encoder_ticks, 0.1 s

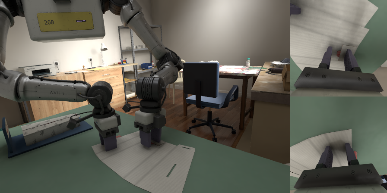R joints 46 2 -92 79 47 -79 -23, 376 93 13, 0 0 -100, -97 -25 0, 37. L joints 15 34 -39 99 37 -84 65, 422 229 19, 4 -8 -100, -47 88 -9, 36. Torso joints 473. Base. Camera 918 95 316, -93 24 -27, 27 96 -8
2571,2071,996,2944,2581,1150,1790,37,2213,2431,1599,3169,2473,1095,2791,36,473,0,0,2048

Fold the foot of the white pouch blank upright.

2567,2071,993,2939,2578,1156,1786,37,2214,2431,1598,3169,2471,1092,2792,36,473,0,0,2048
